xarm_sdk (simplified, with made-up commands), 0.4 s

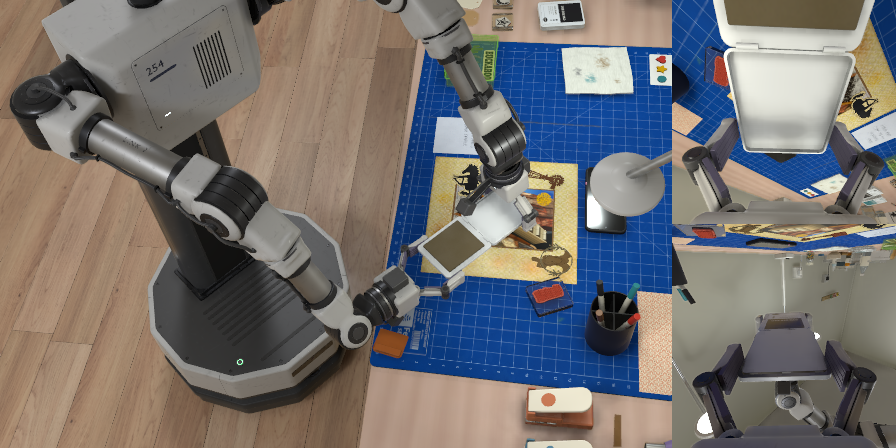R 622 151 153, 9 100 0, -100 9 0, 88. L 637 307 166, 2 15 -99, -100 9 0, 96. Camera 1236 -440 1448, -51 31 -80, 65 75 -12
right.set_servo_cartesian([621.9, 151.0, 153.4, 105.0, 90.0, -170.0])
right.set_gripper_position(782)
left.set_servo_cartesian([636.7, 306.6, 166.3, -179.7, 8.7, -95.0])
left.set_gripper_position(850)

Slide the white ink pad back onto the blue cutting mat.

right.set_servo_cartesian([621.9, 149.9, 153.8, 28.4, 89.8, -246.8])
right.set_gripper_position(691)
left.set_servo_cartesian([628.8, 215.6, 164.9, -179.8, 8.1, -95.0])
